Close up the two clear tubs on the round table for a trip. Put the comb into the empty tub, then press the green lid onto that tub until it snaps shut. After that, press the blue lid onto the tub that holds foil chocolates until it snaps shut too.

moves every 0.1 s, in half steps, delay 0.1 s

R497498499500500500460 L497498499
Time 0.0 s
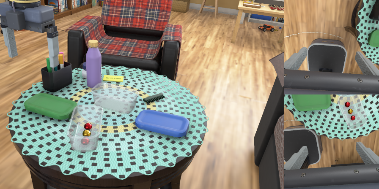C530 R442565400500600500594500466110e404455356 L365561468500600500594500466110e306463436

R508504510502502499460
R527514523504504498460
R547526541507508497460
R562534556511512495460
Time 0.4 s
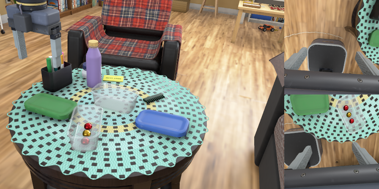C530 R447567404501600502593500464085e406455358 L365561468500600500594500466110e306463436

R570540564511514495471
R574540564512514493500
R574540564514516492500
R573540565514516492500
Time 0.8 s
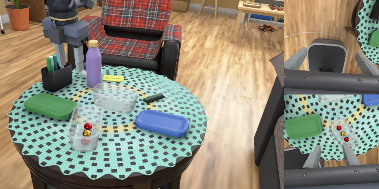C530 R461575416504599509590500456049e419462371 L365561468500600500594500466110e306463436

R575542566513516490500
R575544566515518489500
R574544564515518489500
R574544564513518490500
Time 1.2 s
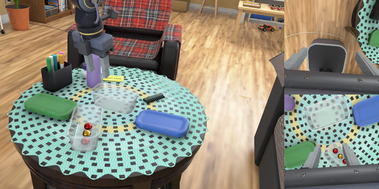C530 R478585431512598518583500445049e429473382 L365561468500600500594500466110e305463436

R572542563513518490500
R574544564514518488500
R574546563512516488500
R573548561511516489500
